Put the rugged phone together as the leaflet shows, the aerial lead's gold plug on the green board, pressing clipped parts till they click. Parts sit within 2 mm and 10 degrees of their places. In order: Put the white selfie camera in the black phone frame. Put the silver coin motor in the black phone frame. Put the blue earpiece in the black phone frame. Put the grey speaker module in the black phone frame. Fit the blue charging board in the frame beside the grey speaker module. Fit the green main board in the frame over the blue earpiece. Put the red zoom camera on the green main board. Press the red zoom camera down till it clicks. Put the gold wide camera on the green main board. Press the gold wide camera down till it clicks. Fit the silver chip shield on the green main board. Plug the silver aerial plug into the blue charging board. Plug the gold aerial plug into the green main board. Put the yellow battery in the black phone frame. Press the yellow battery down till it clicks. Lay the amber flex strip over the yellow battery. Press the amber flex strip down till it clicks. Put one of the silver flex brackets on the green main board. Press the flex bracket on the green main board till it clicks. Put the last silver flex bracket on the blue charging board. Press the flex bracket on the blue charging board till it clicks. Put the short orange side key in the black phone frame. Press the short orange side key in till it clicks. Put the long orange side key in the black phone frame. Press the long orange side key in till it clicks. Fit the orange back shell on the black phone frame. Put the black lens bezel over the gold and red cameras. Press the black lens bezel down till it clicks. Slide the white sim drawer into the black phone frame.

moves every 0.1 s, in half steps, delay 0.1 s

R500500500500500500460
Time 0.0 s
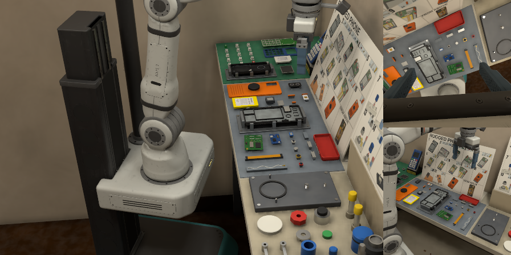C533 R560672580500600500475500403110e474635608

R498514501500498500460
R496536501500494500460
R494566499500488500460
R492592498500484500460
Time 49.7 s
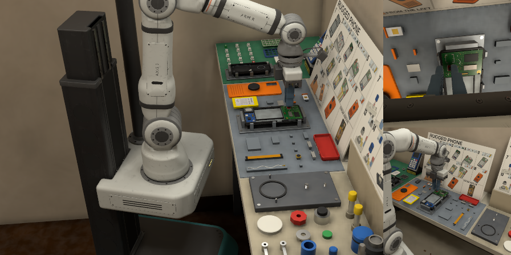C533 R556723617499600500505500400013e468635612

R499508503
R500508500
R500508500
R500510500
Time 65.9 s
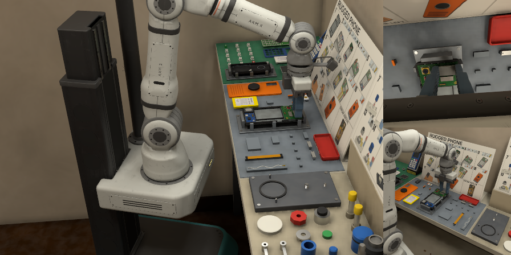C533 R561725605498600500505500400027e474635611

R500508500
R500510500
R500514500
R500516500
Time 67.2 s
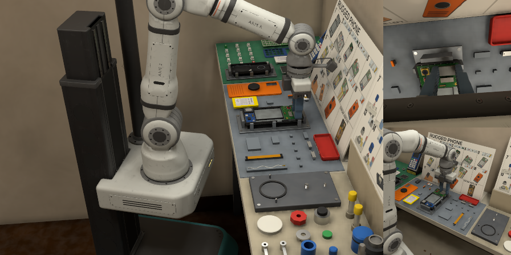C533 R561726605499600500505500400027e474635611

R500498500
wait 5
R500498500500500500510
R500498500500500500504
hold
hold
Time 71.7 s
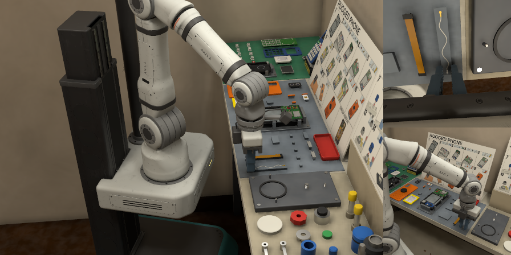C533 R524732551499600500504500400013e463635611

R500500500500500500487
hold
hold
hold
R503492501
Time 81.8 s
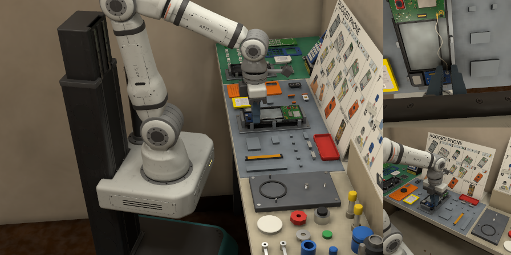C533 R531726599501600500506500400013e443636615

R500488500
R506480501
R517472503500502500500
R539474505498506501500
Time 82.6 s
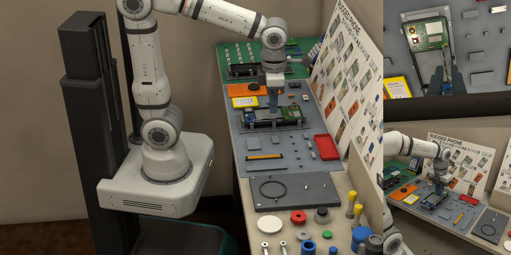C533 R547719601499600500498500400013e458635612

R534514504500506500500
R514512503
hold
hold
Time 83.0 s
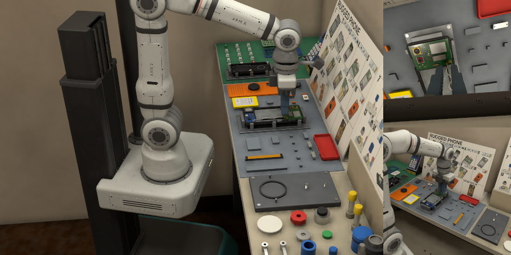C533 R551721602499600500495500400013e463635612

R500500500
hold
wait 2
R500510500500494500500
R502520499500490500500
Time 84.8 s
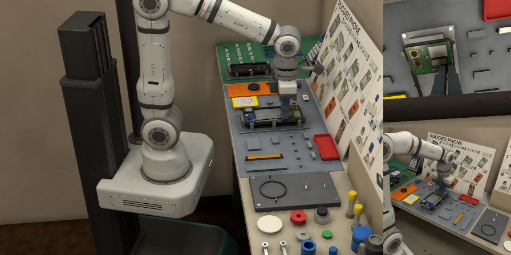C533 R552726602499600500500500400002e465635611

hold
R500498500
R500496500
R501494497500496500500
R502494492500490500500
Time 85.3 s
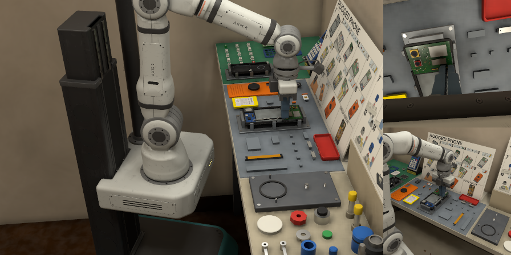C533 R552725602499600500501500400002e465635611

R502494489500488500500
hold
hold
hold
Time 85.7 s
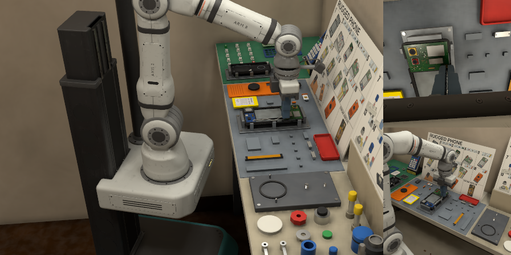C533 R552724600499600500506500400002e465635611

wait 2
R500502500501500504500
R500504500499500510500
hold
R501502502
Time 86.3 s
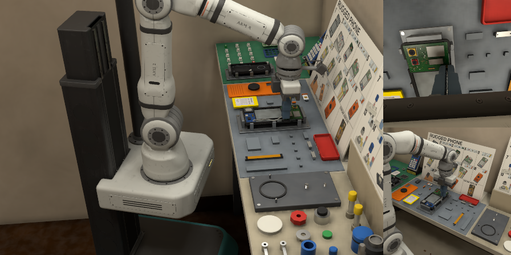C533 R552725601495600500506500400002e468635611

R500504500
R500508500
hold
R500504500
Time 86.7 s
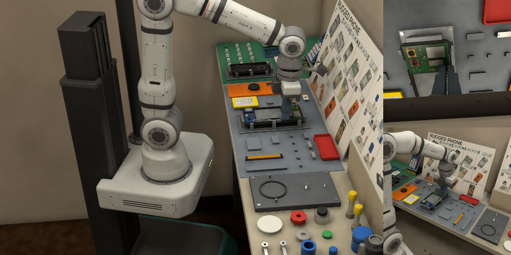C533 R552726601495600500506500400002e468635611

hold
hold
hold
R500504500
hold
hold
R500500500
R500498500
hold
hold
hold
hold
hold
R500498500
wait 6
R500500500
hold
R500502500
hold
hold
R500500500500500500511
hold
hold
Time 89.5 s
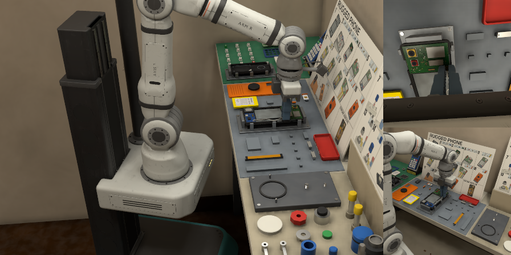C533 R552726601495600500506500400013e468635611

hold
R500498500
R500494500
R495490496
R488488489501500497500
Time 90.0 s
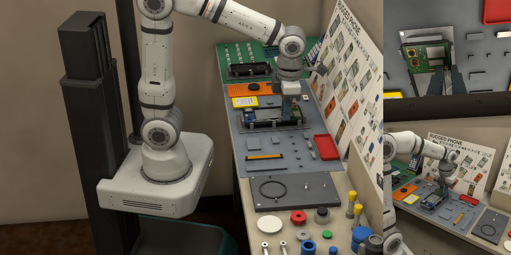C533 R552725601495600500506500400013e467635611

R477492477
R466498467501500494500
R468506469501500494500
R477512479499500496500
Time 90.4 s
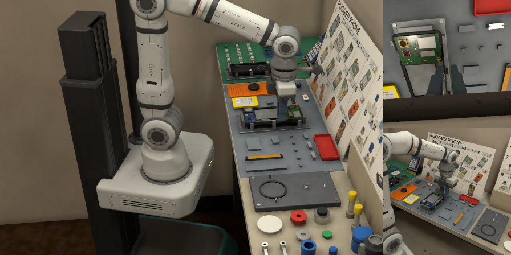C533 R547724595498600501506501400013e460635612

R491514489
R496508498
R498502504
R500500507
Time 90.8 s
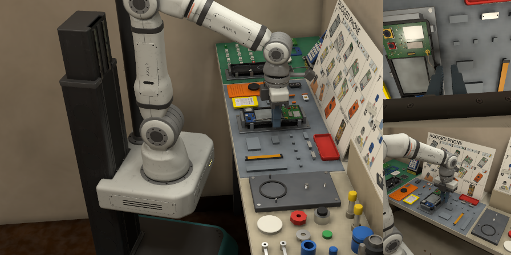C533 R544726593500600500506500400013e459635612

R501500509
R499500510
R499498510
R499496506
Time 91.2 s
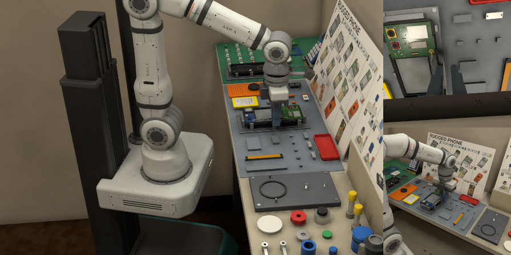C533 R544726595500600500506500400013e459635612

R501496502
hold
R500498500
hold
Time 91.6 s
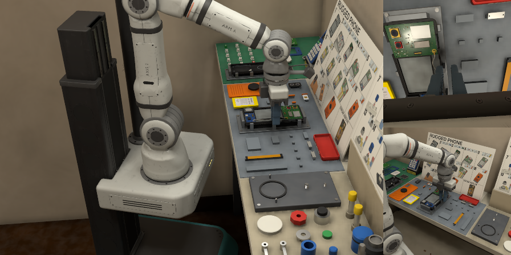C533 R544725596500600500506500400013e458635612

hold
hold
R500494500500500500540
R498486501500500500540
R493482514500500500540
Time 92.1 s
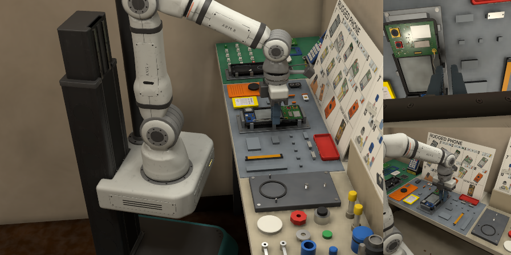C533 R544724596500600500506500400013e458635613

R485484531500500500540
R472488556500500500539
R463492575
R458498585
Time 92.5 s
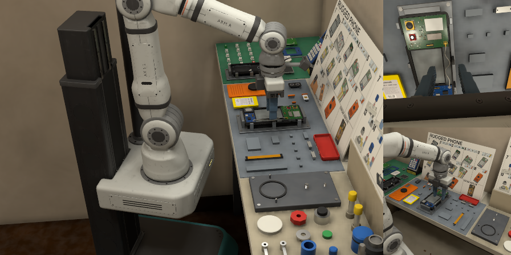C533 R540721604500600500506500400047e450635613

R456502586
R457506588
R458508585
R463514575
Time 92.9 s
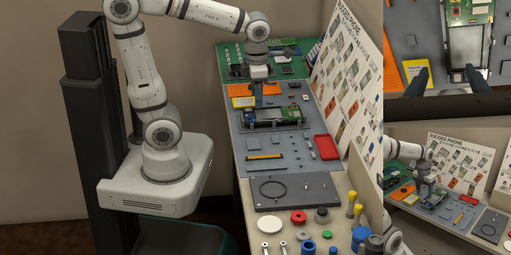C533 R531722623500600499506499400064e442637608

R471518562
R483520540
R492520520
R495514508
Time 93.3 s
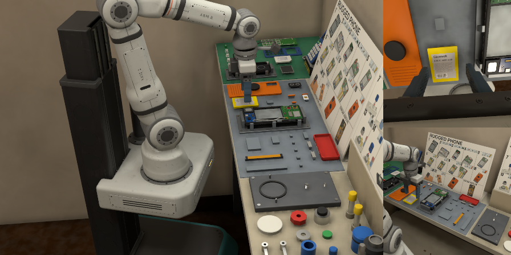C533 R525726634500600499506499400064e442637605

hold
hold
hold
hold
R500510500
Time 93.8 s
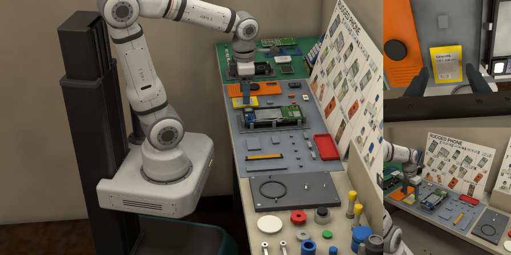C533 R525727635500600500506500400064e442637605

R500518500
R500520500
R500516500
hold
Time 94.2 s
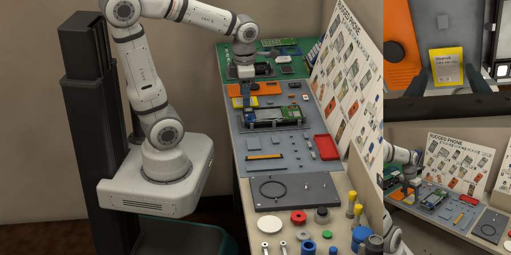C533 R525730635500600500506500400064e444637605

R502502499
hold
R500500500
hold
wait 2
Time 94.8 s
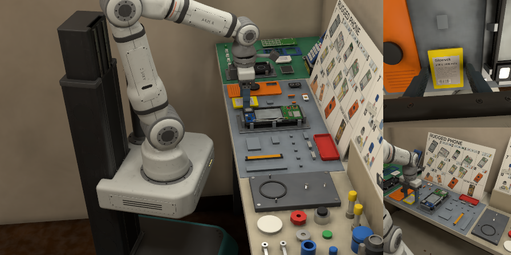C533 R525731634500600500506500400064e444636605

R500500500500500500488
hold
hold
R500500500500500500493
R500496500
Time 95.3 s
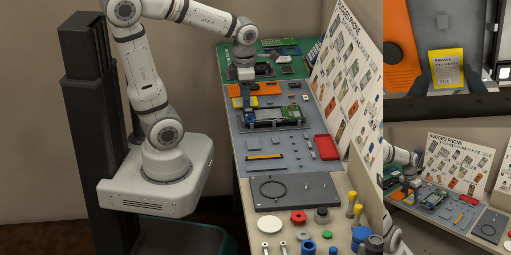C533 R525731634500600500506500400055e444636605

R500490500
R502480496
R506468491
R516464473
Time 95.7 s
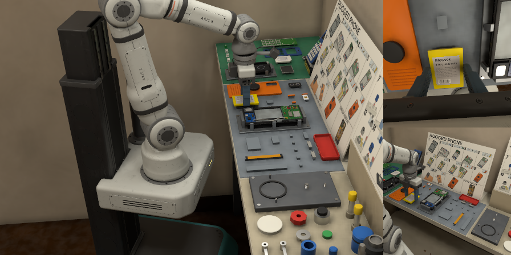C533 R526727634500600500506500400055e443637605

R531466449
R543472431
R548482423
R546494424
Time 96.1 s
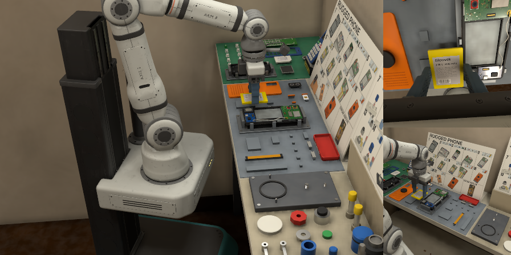C533 R534721621499600501506501400055e445636610

R540506433
R530512451
R519516471
R508514487
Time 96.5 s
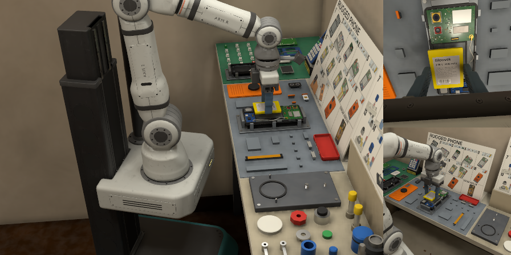C533 R540723610499600500506500400055e452635612

R502508496
hold
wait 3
R500504500
R500508500
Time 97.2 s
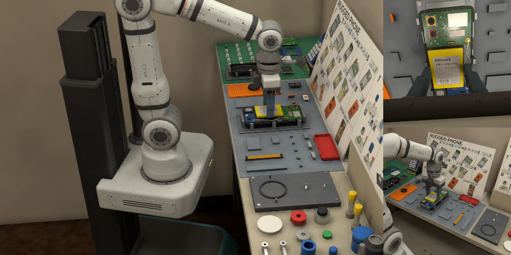C533 R541724609500600500506500400055e453635612

R500508500
R499506498
hold
R500502500
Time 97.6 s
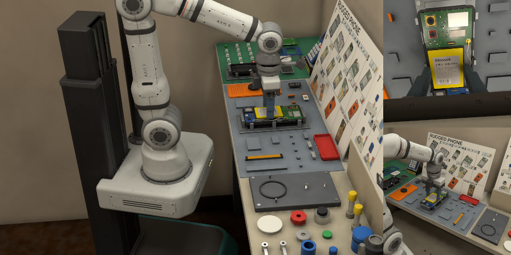C533 R541726609500600500506500400055e453635612

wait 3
R500502500500500500510
R500502500500500500504
hold
hold
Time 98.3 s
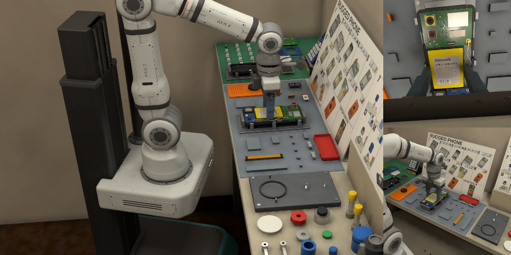C533 R541726609500600500506500400059e453635612

R500496500
R500488500
R501484494
R502486484497500499500
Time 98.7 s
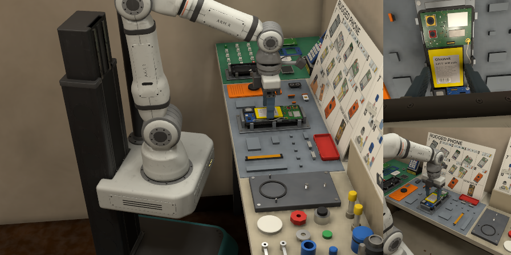C533 R541724609499600500506500400059e453635612

R501492473
R500498464496500501500
R501504466496500501500
R504508476
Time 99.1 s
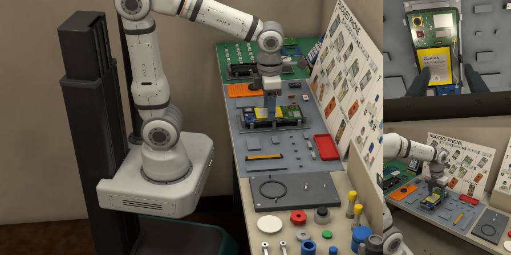C533 R541723602499600498506498400059e453635613

R501508487497500499500
R501508494
R500510500
R500514500
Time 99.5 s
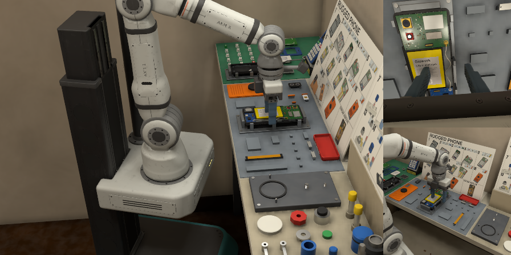C533 R541725601500600496506496400059e454635613

R500518500
R500522500
R500522500
hold
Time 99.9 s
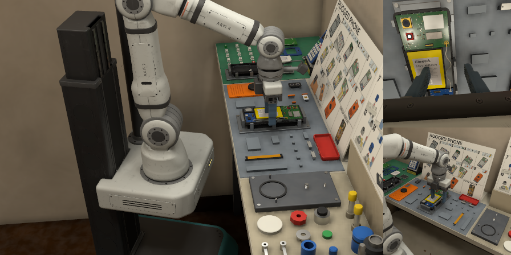C533 R541726601500600498506498400059e454635613

R500518500497500502500
R500512500498500501500
R500508500500500500500
R500504500500500500500
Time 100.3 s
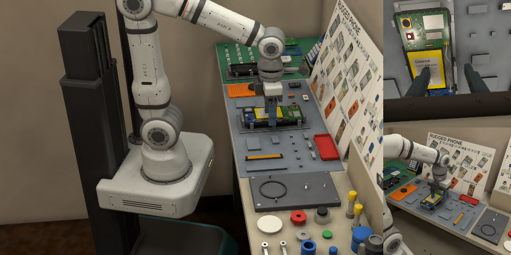C533 R541726601500600500506500400059e454635613

R500502500
hold
hold
hold
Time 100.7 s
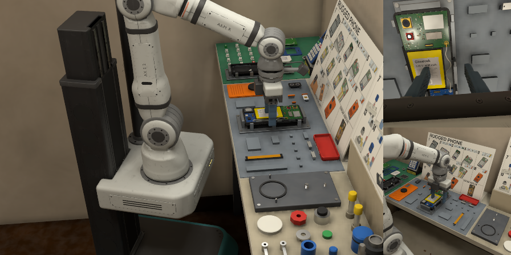C533 R541726601500600500506500400059e454635613

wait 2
R500494500500500500460
R499486496
R495482477
R490484456
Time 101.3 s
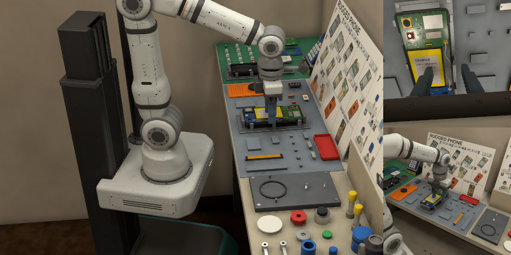C533 R541723599500600500506500400039e453635613

R485488429
R480494408
R478502397
R481508398
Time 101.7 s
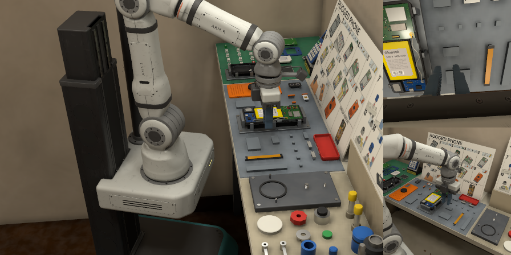C533 R537722581500600501506501400019e455635615

R482514407
R483520423
R489524450
R495524474
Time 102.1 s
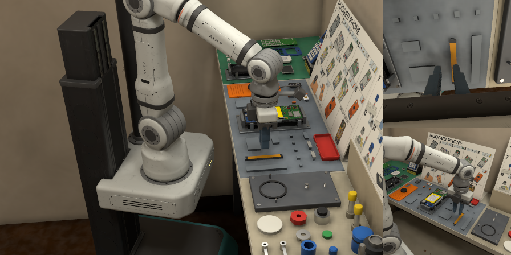C533 R534726564500600501506501400019e461635613

R499516491
hold
R500500500
hold
hold
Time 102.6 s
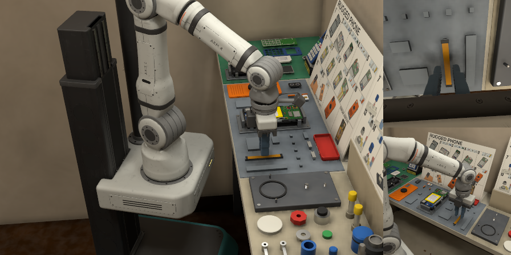C533 R534728563500600500506500400019e462635612

R500510500
R500520500500502500500
R500520500
R500516500
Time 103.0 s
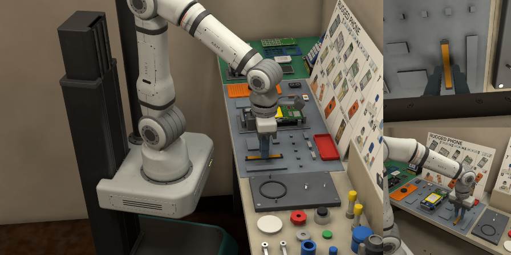C533 R534731563500600500505500400019e463635611

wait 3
R500500500
hold
hold
R500500500500500500489
hold
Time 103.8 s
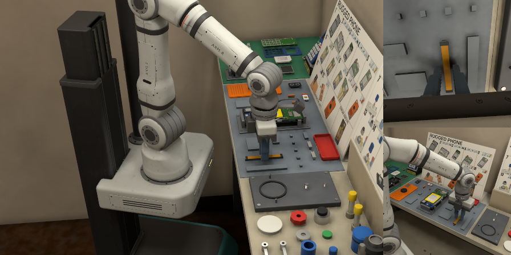C533 R534732563500600500505500400019e463635611

hold
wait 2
R500500500500500500497
R500496500
R500490500
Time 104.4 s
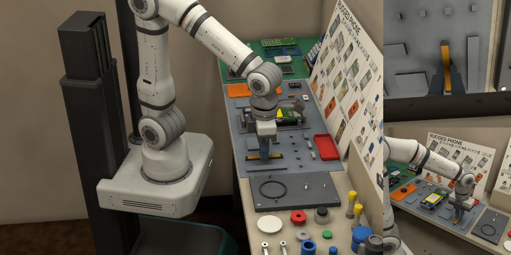C533 R534732563500600500505500400010e463635611

R502478506
R501468516
R506464539
R512466566
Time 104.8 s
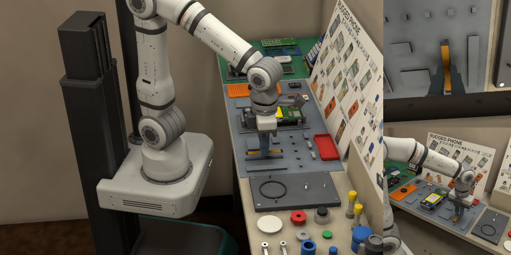C533 R534727566500600500505500400010e460635613

R515474586
R515482596
R517488599
R515494600
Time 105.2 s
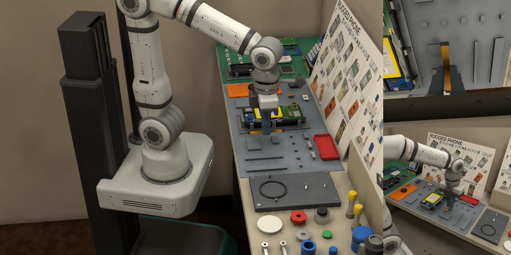C533 R537722584500600499505499400010e453635615

R515500593
R513504582
R510508563
R506514539503498501500
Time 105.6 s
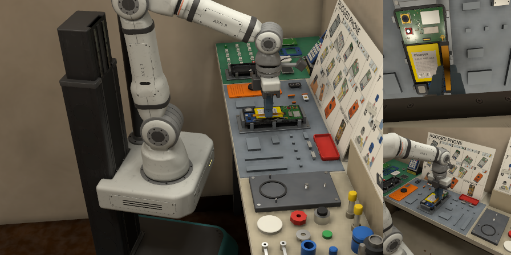C533 R540722601500600499505499400010e451635613

R503514519
hold
R501500502
hold
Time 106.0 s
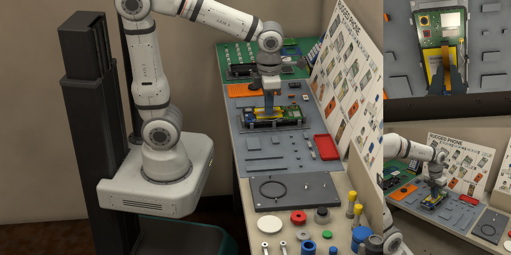C533 R541724607499600500506500400010e453635612

hold
hold
R500504500
R500508500
R500510500
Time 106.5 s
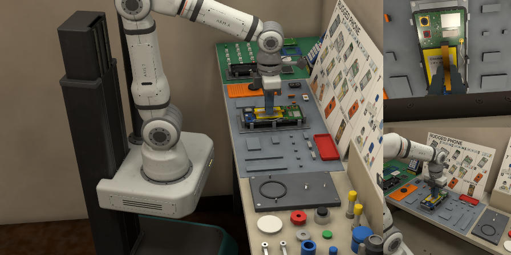C533 R541724607499600500506500400010e453635612

R500508500
hold
hold
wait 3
R500502500500500500504
